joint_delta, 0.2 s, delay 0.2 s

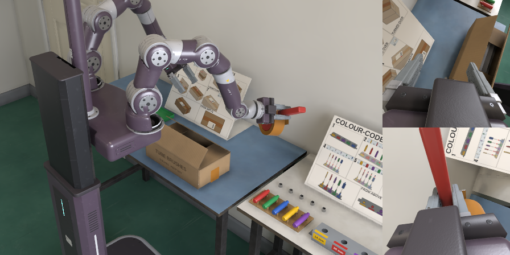R joints 22 16 69 73 -1 -52 55, 576 -395 1056, 89 -35 -29, -43 -46 -78, 26. L joints 3 27 29 99 -103 -41 37, 475 64 1028, 21 -63 -75, -95 -31 0, 94. Torso joints 805. Base. Camera -755 -1357 2014, 56 63 -54, 75 -66 0

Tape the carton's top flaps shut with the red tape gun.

R598538446437149459514474 L500500500500501500499500 B500500500
